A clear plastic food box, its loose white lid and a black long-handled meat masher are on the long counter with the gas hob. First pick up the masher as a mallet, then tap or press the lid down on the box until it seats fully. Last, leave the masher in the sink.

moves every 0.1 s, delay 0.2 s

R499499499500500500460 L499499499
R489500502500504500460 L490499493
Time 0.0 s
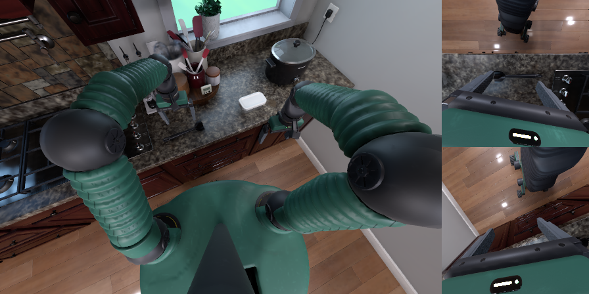C566 R557650322500600500402500480110e548541256 L452647345500600500402500480110e449553271 E489566

R472503507500509500460 L475498484
R458505510500513500460 L463498478
R451506511500515500470 L457499474
R449506512501516500500 L455499473
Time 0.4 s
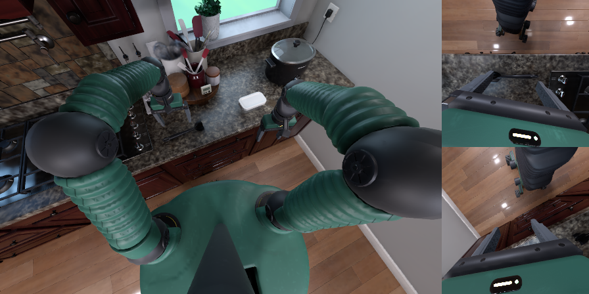C566 R549651325500600499401500489073e546541257 L445647341500600500402500480110e447551269 E489566

R450506513501517500500 L456498473
R451506512501517501500 L457498474
R451507512501516501500 L457499474
R451507513500516501500 L457499474
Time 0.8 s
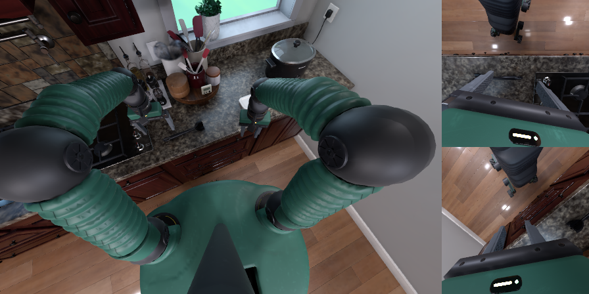C566 R528654330501600500401501514051e543542265 L427647330500600501402500480110e443547261 E489566

R451506513500516501500 L457499474
R451506513501516501500 L458498474
R451506513501516501500 L459498474
R451507513501516501500 L464499476
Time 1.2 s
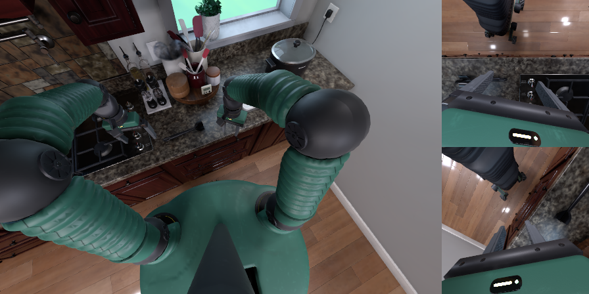C566 R507657336501600499407501537051e534546275 L409647319500600500402500480110e440546255 E489566

R452507513501516500500 L470499481
R452507513501516501500 L481498488
R453508513501516501500 L493498494
R453509514501516501500e475525520 L500498498
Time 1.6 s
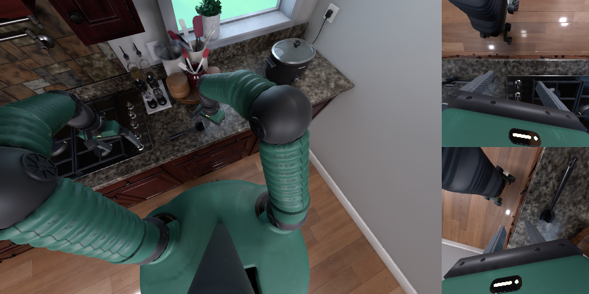C566 R486661342501600500418501558051e523552283 L394647310500600500402500480110e437545253 E489566

R454509514501516501500e478528523
R454511514501516501500e480531524
R454513513501516501500e480536524
R455516513501516501500e480542524
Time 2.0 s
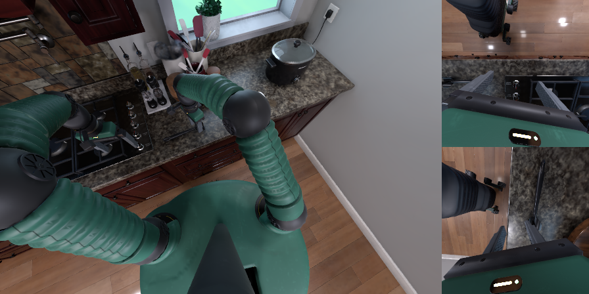C566 R465665347501600499435501576051e512563291 L393647310500600500402500480110e436545253 E489566

R456519513501516501500e479548523
R464525511501513501500e481549519
R475530508501508501500e486546515
R487524505501504501500e492532509
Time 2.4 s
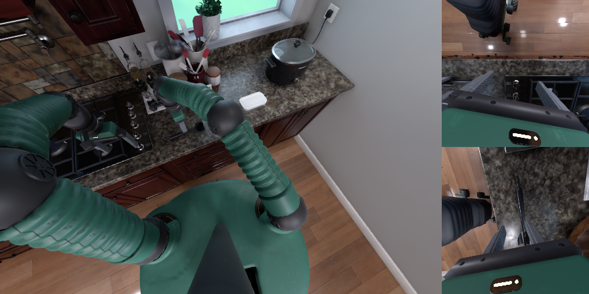C566 R446674352501600499454501589051e503581301 L394647310500600500402500480110e436545252 E489566

R496510503e497514503
Re500503501
hold
hold
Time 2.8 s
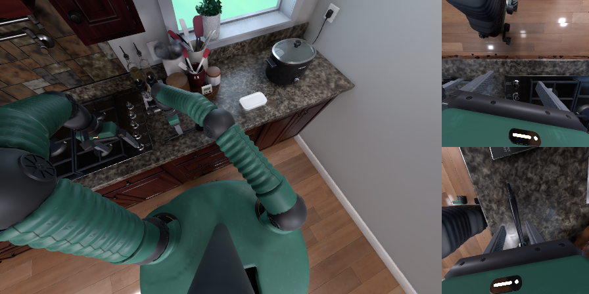C567 R440682354501600499459501591051e499594305 L394647309500600500402500480110e437545252 E489566

hold
hold
R503498499 L502497499
hold
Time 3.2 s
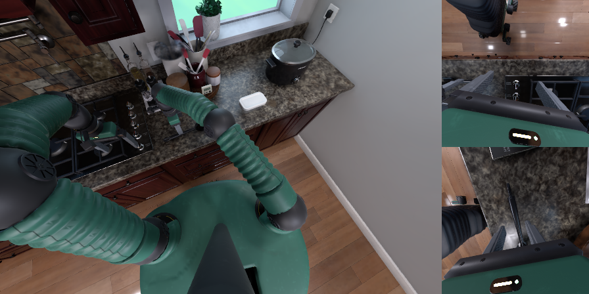C566 R440682354500600500459500591051e499594305 L394647310500600500402500480110e436545252 E489566

hold
hold
R501501499
R503515501
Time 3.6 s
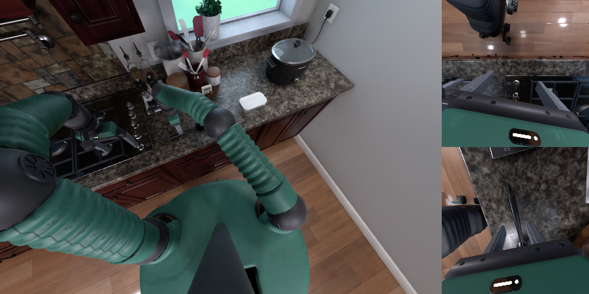C566 R441682354500600500459500591051e499594305 L394647309500600500402500480110e437545252 E489566

R504530502500499500500
R504534502
R502531500
R501524499501499501500
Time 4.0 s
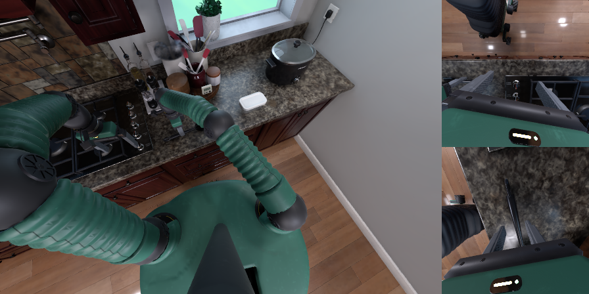C566 R441691355501600499458501591051e499598306 L394647310500600500402500480110e437545252 E489566

R501517499e501512504
R502508499
R502502499
hold
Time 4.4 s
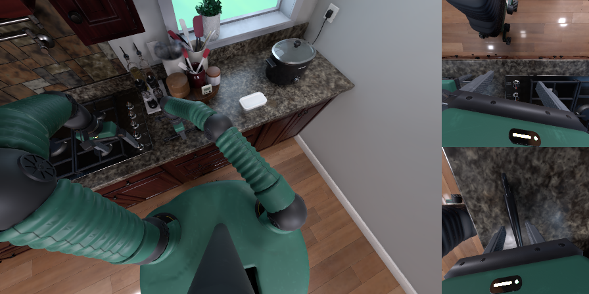C566 R442700355500600500457500590051e498604308 L394647309500600500402500480110e437545252 E489566

hold
R501498499500500500460
R501498499500500500460
R501498499500500500460
R502498499500500500464
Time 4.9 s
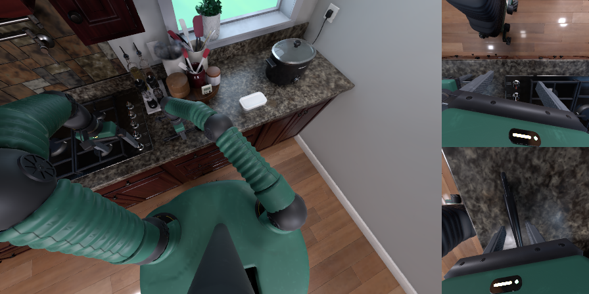C566 R441701355500600500457500590044e498604308 L394647309500600500402500480110e437545252 E489566

hold
hold
R503488499
R505469501
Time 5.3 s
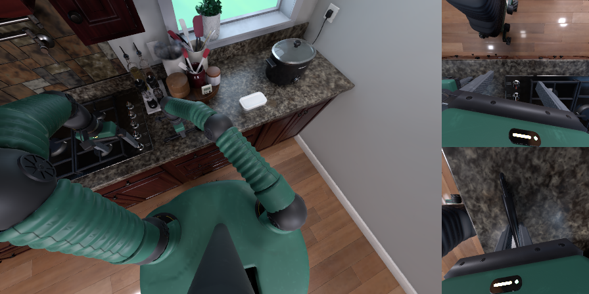C566 R442701355500600500457500590019e498604308 L394647309500600500402500480110e437545252 E489566

R508455503500502504500
R511452504501505511500 L502498498
R515455507501508515500
R520459509501509517500
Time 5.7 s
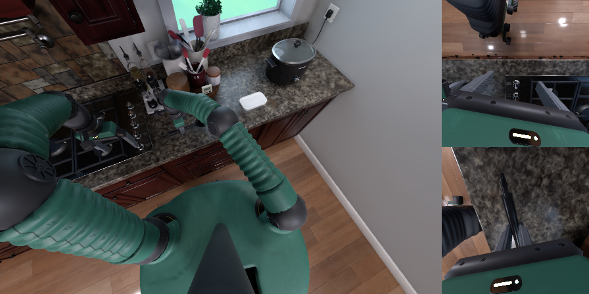C567 R444688356496600501459498591019e502595308 L394647309500600500402500480110e437545252 E489566

R523462512501508517500
R525464513501508517500
R528467515501508518500e551477500
R530470516501508518500e553484501
